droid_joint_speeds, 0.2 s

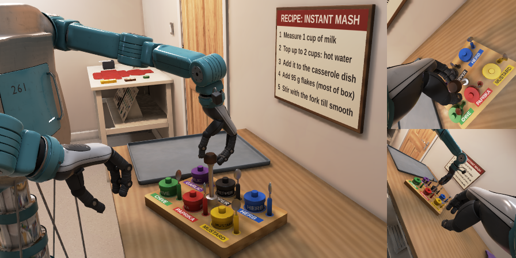R joints 64 75 -73 97 133 -41 -67, 476 -302 233, 18 30 -94, 47 81 34, 28, tips 15 26 125, 24 68 125, 6 69 125. L joints 82 -2 -83 34 68 -86 78, 580 58 167, -39 -27 -88, -64 -61 47, 39, tips 15 -20 124, 24 -74 125, 6 -74 125. Torso joints 383. Base. Camera 762 -817 530, -24 92 -31, 97 23 -5

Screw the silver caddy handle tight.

[-0.02, -0.01, 0.00, -0.01, 0.01, 0.01, -0.02, 0.71, 0.000, 0.000, 0.000, 0.000, 0.000, 0.000, 0.000, 0.000, 0.000, -0.05, 0.04, 0.07, 0.12, 0.05, -0.35, 2.16, 0.60, 0.005, -0.004, 0.000, 0.000, 0.000, 0.000, 0.000, 0.000, 0.000, 0.006, 0.000, 0.000, 0.00]
